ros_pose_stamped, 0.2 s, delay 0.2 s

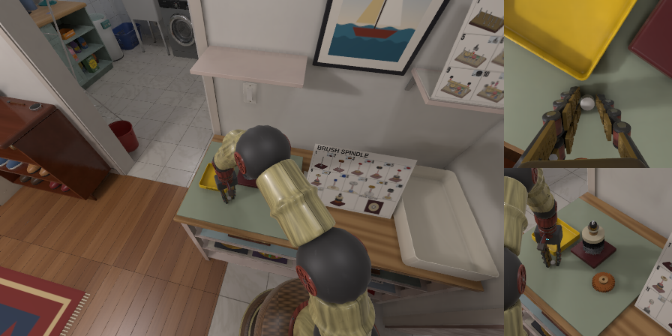R 556 328 860, 0 0 -100, 40 -92 0, 29. Camera 52 199 1768, 60 2 -80, 4 -100 0
pose: {position: {x: 0.5557, y: 0.3284, z: 0.8602}, orientation: {x: 0.979, y: 0.204, z: -0.001, w: 0.001}}
gripper: {position: 0.0292}

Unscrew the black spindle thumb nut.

pose: {position: {x: 0.5559, y: 0.3285, z: 0.8631}, orientation: {x: 0.979, y: 0.203, z: -0.002, w: 0.000}}
gripper: {position: 0.0391}
